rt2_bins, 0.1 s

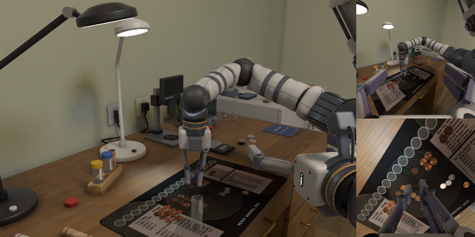R 416 -280 53, 0 0 -100, -98 18 0, 17. L 355 74 278, -12 -99 -7, -99 12 2, 120. Camera 641 505 474, -21 -93 -29, -97 22 0

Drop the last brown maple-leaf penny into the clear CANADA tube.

0 130 137 135 128 128 148 227 128 128 128 128 128 128 0
